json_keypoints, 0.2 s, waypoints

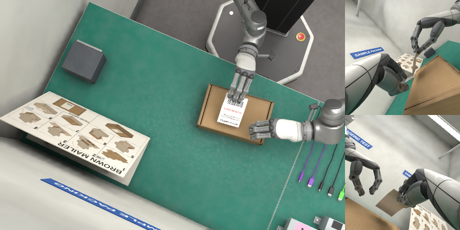R 507 -82 167, 93 -1 -37, 37 2 93, 0, tips 18 45 134, 25 57 135, 6 57 136, -11 54 130. L 584 16 128, 32 -60 -73, -18 72 -67, 14, tips 16 -36 135, 25 -65 135, 6 -66 135, -11 -66 131. Base. Camera 794 -201 1414, -13 -5 -99, -34 94 0
{"right": {"points": [395.8, -80.7, 211.0, 503.5, -82.0, 157.3, 510.9, -81.6, 175.9], "thumb": [17.6, 44.5, 134.0], "index": [24.8, 56.6, 135.2], "middle": [6.5, 56.7, 136.0], "ring": [-11.2, 53.6, 130.5]}, "left": {"points": [545.0, 88.0, 215.5, 580.6, 28.1, 116.4, 586.6, 3.8, 138.9], "thumb": [16.1, -35.7, 134.5], "index": [24.7, -65.3, 135.4], "middle": [6.5, -65.6, 135.4], "ring": [-11.2, -66.3, 131.4]}, "base": [0.0, 0.0, 0.000]}

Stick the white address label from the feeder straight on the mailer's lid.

{"right": {"points": [396.6, -81.1, 211.1, 504.2, -82.1, 157.0, 511.8, -81.6, 176.1], "thumb": [15.6, 54.5, 130.0], "index": [23.4, 50.4, 133.0], "middle": [6.1, 52.0, 133.8], "ring": [-11.2, 53.2, 130.6]}, "left": {"points": [544.9, 87.6, 215.7, 580.4, 27.8, 116.5, 586.4, 3.4, 139.1], "thumb": [16.1, -36.3, 134.3], "index": [24.7, -65.4, 135.4], "middle": [6.4, -65.6, 135.8]}, "base": [0.0, 0.1, 0.000]}
